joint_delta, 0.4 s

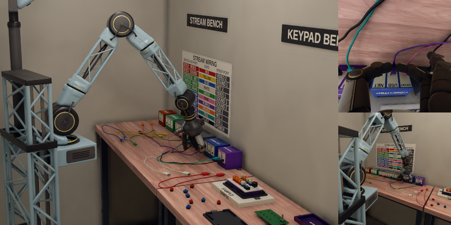R joints 12 29 -13 116 39 22 -135, 680 -221 50, 32 1 -95, 20 98 7, 8, tips 0 -18 159, 30 93 177, 0 13 161, -30 93 177. Torso joints 470. Base. Camera -899 -2158 818, 57 79 -23, 81 -58 1

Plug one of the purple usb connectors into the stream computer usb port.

R456512454479459533555492t500510493i500501499m500487492r500501499 B500500500
